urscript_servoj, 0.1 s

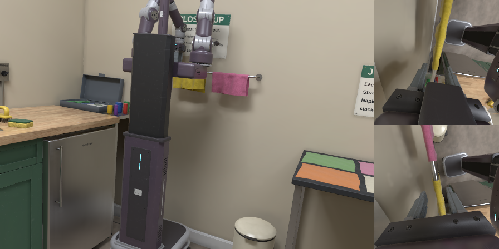R joints -17 12 -5 130 0 43 -71, 346 -100 1316, 0 0 -100, -100 3 0, 48. L joints -20 12 0 125 -1 43 -72, 349 87 1312, -1 1 -100, -100 4 1, 47. Torso joints 985. Base. Camera -1548 -796 1270, 91 37 -18, 39 -92 9
servoj([-0.3052, 0.2168, -0.0817, 2.2646, -0.0042, 0.7429, -1.2317]) # right
rq_move(125) # right
servoj([-0.3473, 0.2046, 0.0041, 2.1899, -0.0134, 0.7519, -1.2563]) # left
rq_move(127) # left
set_torso([0.985])
set_base([0.000, 0.000, 0.0000])

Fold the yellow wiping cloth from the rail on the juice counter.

servoj([-0.3307, 0.2340, -0.0697, 2.2616, 0.0067, 0.7133, -1.2136]) # right
servoj([-0.3797, 0.2286, 0.0146, 2.1769, -0.0006, 0.7259, -1.2338]) # left
set_base([0.000, 0.000, -0.0001])
